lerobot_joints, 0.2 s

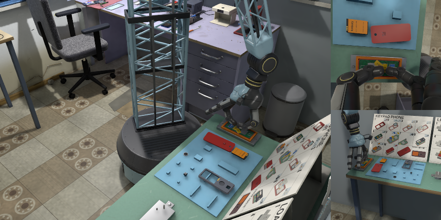R joints -2 74 22 102 94 -37 56, 632 141 37, 8 -26 -96, -80 -59 9, 2, tips 0 -16 157, 30 119 162, 0 9 159, -30 117 163. Torso joints 789. Camera 1421 -356 798, -77 20 -61, 26 97 0
{"j1.pos": -2.4, "j2.pos": 74.0, "j3.pos": 22.0, "j4.pos": 101.8, "j5.pos": 93.7, "j6.pos": -36.5, "j7.pos": 56.0, "grip.pos": 1, "thumb_x.pos": 0.0, "thumb_y.pos": -16.0, "thumb_z.pos": 157.4, "index_x.pos": 30.3, "index_y.pos": 118.7, "index_z.pos": 162.3, "middle_x.pos": 0.0, "middle_y.pos": 9.0, "middle_z.pos": 159.5, "ring_x.pos": -30.3, "ring_y.pos": 117.2, "ring_z.pos": 162.7, "t1.pos": 788.7}

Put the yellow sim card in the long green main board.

{"j1.pos": 0.0, "j2.pos": 73.8, "j3.pos": 23.1, "j4.pos": 102.1, "j5.pos": 93.8, "j6.pos": -34.3, "j7.pos": 48.9, "grip.pos": 13, "thumb_x.pos": 0.0, "thumb_y.pos": -22.2, "thumb_z.pos": 157.4, "index_x.pos": 30.3, "index_y.pos": 124.1, "index_z.pos": 158.2, "middle_x.pos": 0.0, "middle_y.pos": 21.0, "middle_z.pos": 160.5, "ring_x.pos": -30.3, "ring_y.pos": 124.2, "ring_z.pos": 157.7, "t1.pos": 788.6}
